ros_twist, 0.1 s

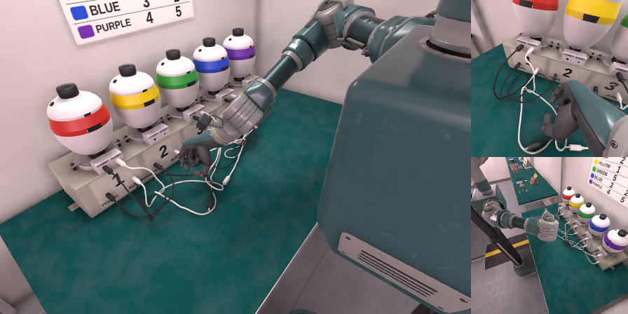R 489 -20 75, -3 45 -89, 100 -1 -4, 11, tips 17 28 107, 17 66 108, 6 43 74, -10 40 66, -22 38 59. Base. Camera 63 287 538, 51 -59 -62, -77 -64 -3

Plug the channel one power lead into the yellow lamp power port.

twist: {linear: {x: -0.151, y: -0.004, z: -0.053}, angular: {x: 0.01, y: -0.06, z: 1.21}}
gripper: {position: 0.011}
thumb: {thumb_x: 0.000, thumb_y: 0.000, thumb_z: 0.000}
index: {index_x: 0.000, index_y: 0.000, index_z: 0.000}
middle: {middle_x: 0.000, middle_y: 0.000, middle_z: 0.000}
ring: {ring_x: 0.000, ring_y: 0.000, ring_z: 0.000}
little: {little_x: 0.000, little_y: 0.000, little_z: 0.000}
cmd_vel: {linear: {x: 0.000, y: 0.000}, angular: {z: 0.00}}
